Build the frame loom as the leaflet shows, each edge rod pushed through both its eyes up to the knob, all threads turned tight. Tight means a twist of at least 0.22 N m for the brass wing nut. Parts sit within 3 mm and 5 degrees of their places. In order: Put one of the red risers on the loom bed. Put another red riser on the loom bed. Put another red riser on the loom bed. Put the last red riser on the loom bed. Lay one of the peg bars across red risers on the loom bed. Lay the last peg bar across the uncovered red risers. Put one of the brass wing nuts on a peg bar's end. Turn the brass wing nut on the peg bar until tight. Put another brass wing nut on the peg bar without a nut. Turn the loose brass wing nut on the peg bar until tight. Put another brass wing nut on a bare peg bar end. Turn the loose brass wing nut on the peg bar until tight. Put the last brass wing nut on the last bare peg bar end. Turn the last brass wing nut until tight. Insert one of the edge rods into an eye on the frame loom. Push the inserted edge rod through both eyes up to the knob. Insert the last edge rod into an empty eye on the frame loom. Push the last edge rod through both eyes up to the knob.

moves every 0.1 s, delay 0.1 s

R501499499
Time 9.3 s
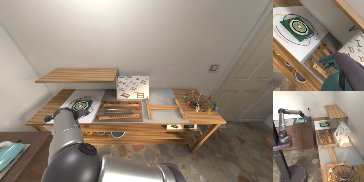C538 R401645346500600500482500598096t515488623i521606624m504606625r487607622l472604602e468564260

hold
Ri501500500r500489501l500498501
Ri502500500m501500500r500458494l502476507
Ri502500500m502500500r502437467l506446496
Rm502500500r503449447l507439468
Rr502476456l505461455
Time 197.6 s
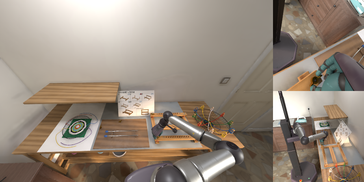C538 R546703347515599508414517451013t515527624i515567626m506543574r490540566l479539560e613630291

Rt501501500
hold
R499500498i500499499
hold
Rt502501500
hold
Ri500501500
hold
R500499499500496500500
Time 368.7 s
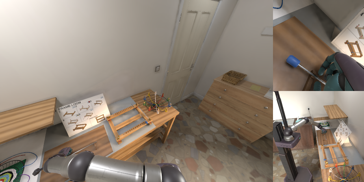C538 R360722314505600503448500586007t517531606i518562607m506543574r490541566l478539559e446619276

hold
Ri500496500
Rt500502500i500495500
hold
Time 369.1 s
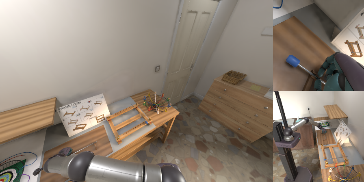C538 R360722314505600503448500586000t517536606i518558608m506543574r490541566l478539559e446619276

Rt500501500i500495500
Rt500497500i500495500
Rt501501498i501497498
Rt502509494i502492494m500500497r500500498l501501498
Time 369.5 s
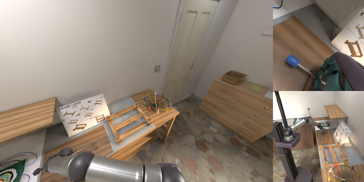C538 R360722314505600503448500586000t517535606i519553608m506543574r490541566l478539559e446619276

Rt502516491i503487490r500500497
R501498499t502516491i503487490m500500497l501501497
R501495499t502516492i503485490m500500497r500500497
R501492499t502515492m500500497r500500497l500500498
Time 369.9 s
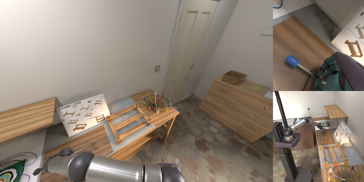C538 R360721314505600503448500586000t518539604i519553607m507544571r490541563l479540556e446619276

R502489499m500500497l500500498
R501486499i504484489m500500497r500500497l500500498
R501482499
R502480499t502515491m500500497r500501497l500501498
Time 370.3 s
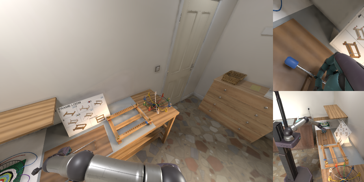C538 R360718314505600503448500586000t518539605i519552607m507544567r490541559l479540554e446615276

R501478499
R501479499m500500497r500501498l500501498
R501485500
hold
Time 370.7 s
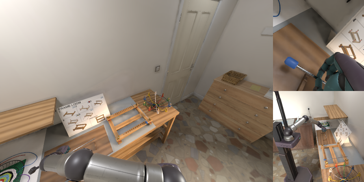C538 R360712314504600503448500586000t518539605i519552607m507544564r490542557l478541552e447610276

R502497500m500501499r499501499l500501499
hold
hold
R501487499
R502475499
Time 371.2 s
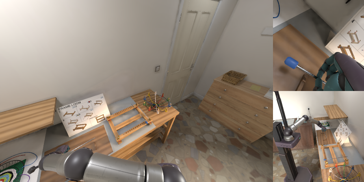C538 R360711314505600503448500586000t518539605i519552607m507545563r490542556l478542551e447609276

R503459499
R507450499499499500500
R519450498499495500500e517448504
R534457497499490500500e524439505
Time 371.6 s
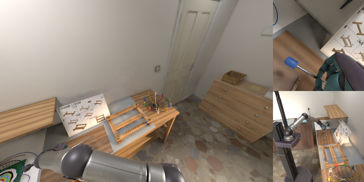C538 R362697314504600503447500585000t518539605i519552607m507545563r490542556l478542551e450597276

R551472495499485500500
R562484494499481500500
R570494493498479500500
R573498492498478500500
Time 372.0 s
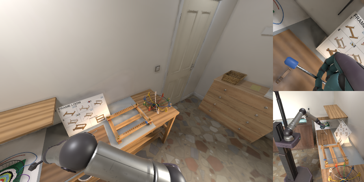C538 R379689313503600503432500573000t518539605i519552607m507545563r490542556l478542551e460576275

R574500492497478500500
R574501492497478500500
R575501492497478500500
R574500492498478500500e506492457
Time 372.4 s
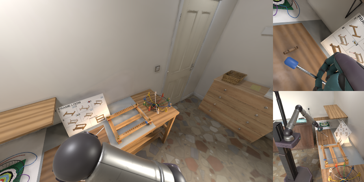C538 R402690311503600501416502554000t518539605i519552607m507545563r490542556l478542551e466566265

R574499492498478500500e505494470
R573498493498478500500e506494487
R573499493498478501500e506493501
R572500493498478501500e505494512
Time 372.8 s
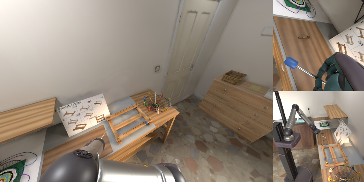C538 R426690308502600499405502532000t518539605i519552607m507545563r490542556l478542551e468564257

R572500493498478501500e504495519
R572499494497478500500e502497525
R572499493497478500500e501500529
R572500493497478500500e499503533
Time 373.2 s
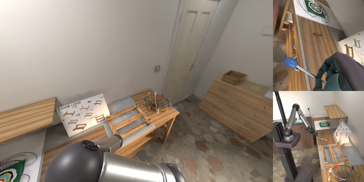C538 R449690306502600498400502507000t518539605i519552607m507545563r490542556l478542551e469563264

R572501493498478500500e498506537
R573501494498478500500e497509541
R573500493498477500500e497512545
R573500493497477500500e498516548
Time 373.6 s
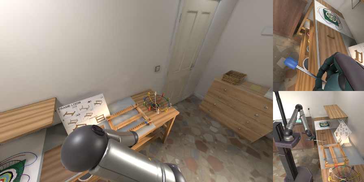C538 R472690304502600497402501483000t518539605i519552607m507545563r490542556l478542551e468565276

R572500493497478500500e500518550
R570501494497479500500e502521552
R562504495498480500500
R553508497498482499500
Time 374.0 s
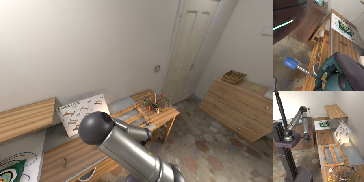C538 R494690301502600495408500460000t518539605i519552607m507545563r490542556l478542551e469571292

R537516500499487499500
R524523502499492499500
R511528503
R503530504e494532522
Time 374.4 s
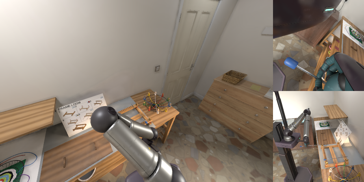C538 R503696302503600494414500449000t518539605i519552607m507545563r490542556l478542551e469580305

R499528504
R499525504
R500520502
R500516501
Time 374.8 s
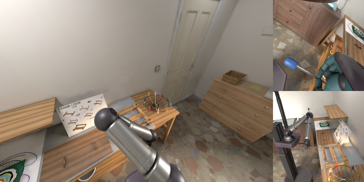C538 R503705303504600494414500449000t518539605i519552607m507545563r490542556l478542551e467589310

R500513500
R500511500
R501508500
hold
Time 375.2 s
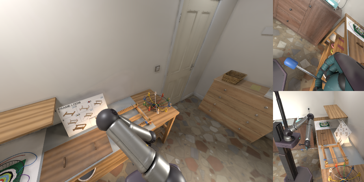C538 R503709304504600494414500449000t518539605i519552607m507545563r490542556l478542551e467592312

hold
hold
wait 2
R501496499
R501492499
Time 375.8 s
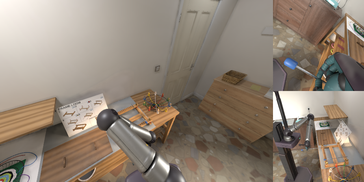C538 R503709303504600494414500449000t517539605i519552607m507545563r490542556l478542551e467593312

R501489499499500500500
R501487500498501499500
R500488501
R500489501498501499500t503515492i504484487r500501499
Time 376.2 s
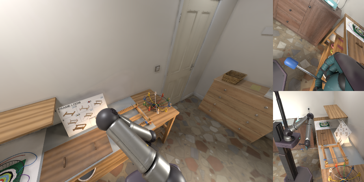C538 R503706304504600492414500450000t517539605i519552608m507545563r490542556l478542551e467589310

R500492500499500499500
R501495499
hold
hold
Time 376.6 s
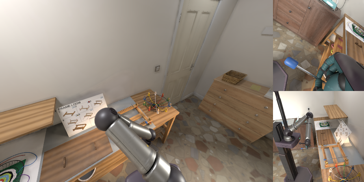C538 R503704304505599491414500450000t518539605i519552608m507545563r490543556l478542551e467587309

hold
R499500503501500501500e498502499
R497500506502500501500
R496501509
R496500509502500501500
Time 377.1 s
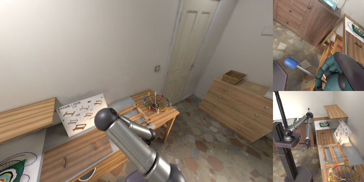C538 R502704305505600492414500450000t518539605i519552608m507545563r490543556l478542551e467587308

R497500506
hold
hold
hold
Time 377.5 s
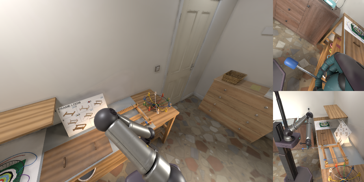C538 R501704307504600494414500450000t518539605i519552608m507545563r490543556l478542551e467587308

hold
hold
R501500499
hold
hold
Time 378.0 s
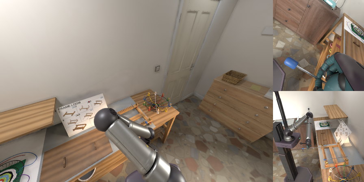C538 R500704307504600494414500450000t518539605i519552608m507545563r490543556l478542551e467587308

R497499505499500500500
R492497513498501499500
R486496523497501498500
R481495531496501497500
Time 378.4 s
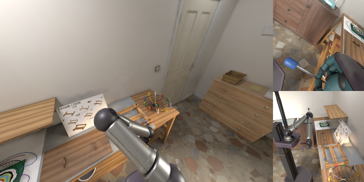C538 R498704310505600492413500450000t518539605i519552608m507545563r490543556l478542551e467587308

R475496539496500497500e496502495
R471497545495500497500e495507498
R469499549494500496500
R469501550494500496500
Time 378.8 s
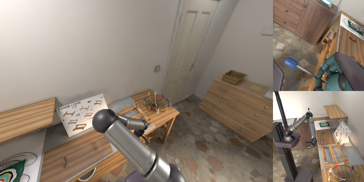C538 R490703324509599486413501450000t518539605i519552608m507545563r490543556l478542551e466588307

R470503549494500496500
R471505546495500497500
R474506540495500497500
R478507534496500498500
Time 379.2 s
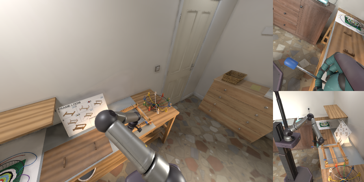C538 R480704339513597479413501450000t518539605i519552608m507545563r490543556l478542551e466594311

R481507529497500498500
R484507526498500498500
R486506522498500499500
R489505518498500499500
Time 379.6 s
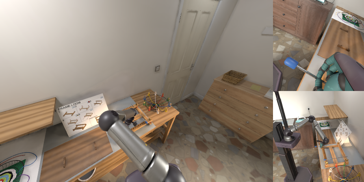C538 R474707348516596476413502450000t518539605i519552608m507545563r490543556l478542551e467600316

R494503511
hold
hold
hold
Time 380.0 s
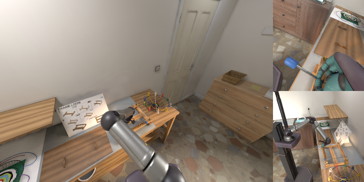C538 R472708351516595474413502450000t518539605i519552608m507545563r490543556l478542551e468602317

Rt502511495i503488491
Rt501504498i501495497
Rt500499500i500501500
Rt500497500i500503500
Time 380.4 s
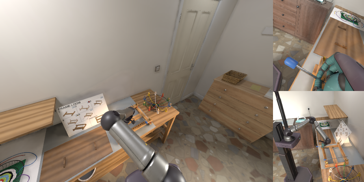C538 R472708351516595475413501450000t518538606i519553608m507545563r490543556l478542551e468602317

Rt499495500i499505500
Rt499493502i499508500m500499505r500498504l501498504
Rt499493502i499506500m500498507l500499503
Rt499495501m500498507r500498507l501498506
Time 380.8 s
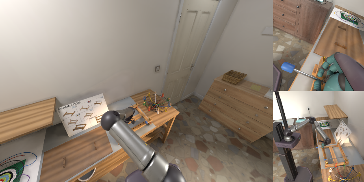C538 R472708351516595475413501450006t518531607i518560608m507543567r490541559l478540553e468602317

R501497499m500500506r500500504
R501485499t500500499m500501505r500500502l500500502
R500474501501500500500t500499500i500501500m500500502r500500502l500500502
R494473511507499500500t500502500m499501502r500500502e495484487
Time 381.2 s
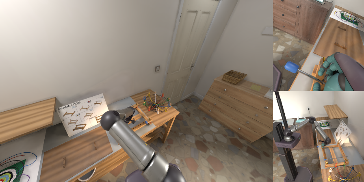C538 R472704351516595475413501450008t517529607i518561608m507543573r490541563l478540557e468600316

R487482521515497500500t500502500i500501500e492487484
R480496530521495500500r500500502l501500501
R479506532523495500500l501500501
R482515528522495500500
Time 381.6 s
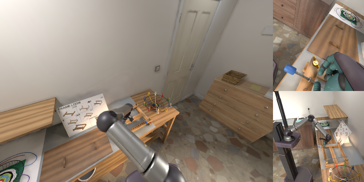C538 R467701360517598494415511448007t517531607i518563608m506544574r490541565l479539559e465597312

R487519522519496500500r500499501
R493516513513497500500
R497509506
hold
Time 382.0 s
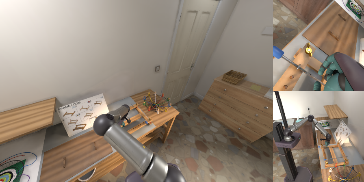C538 R463707367517598511418520447007t517531607i518563608m506544574r490540566l479539559e463599309

hold
hold
R495505504498495499500
R490510509497491498500
R490515510496490498500
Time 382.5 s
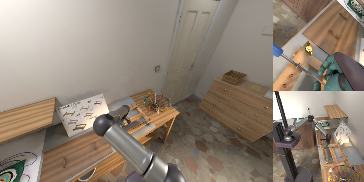C538 R462707368517598511419521445007t517531607i518563608m506544574r490540566l479539559e462601311

R493515507
R497514502
R499512500500499500500
R500509499500499500500
